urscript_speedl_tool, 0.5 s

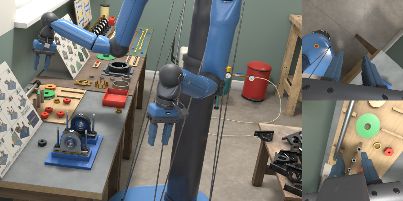R -447 661 1732, -19 98 -2, 88 18 45, 37. L 84 653 1133, -8 99 -11, -90 -12 -42, 40. Base. Camera 832, 4 41 91, 100 -9 0

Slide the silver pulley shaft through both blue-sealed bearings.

speedl(in_tool([0.034, -0.009, 0.019, -0.06, -0.02, 0.21]), a=5) # right
rq_move(153) # right
speedl(in_tool([0.000, 0.000, 0.000, 0.00, 0.00, 0.00]), a=5) # left
rq_move(145) # left
set_base([-0.001, -0.001, 0.006])
